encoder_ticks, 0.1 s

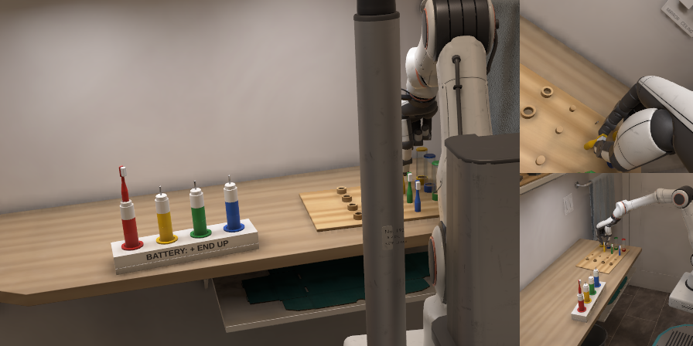R joints 8 19 95 4 35 -28, 732 -47 82, 0 0 -100, 100 4 0, 0, tips 21 53 176, 24 80 178, 9 62 99, -14 57 89, -30 57 79. Torso joints 407. Camera -913 320 639, 95 -2 -31, -4 -100 -8
2138,2269,3128,2093,2442,1726,0,21,53,176,24,80,178,9,62,99,-14,57,89,-30,57,79,407

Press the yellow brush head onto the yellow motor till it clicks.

2138,2265,3123,2087,2451,1729,0,23,68,172,26,67,173,9,61,95,-14,57,85,-30,58,76,407
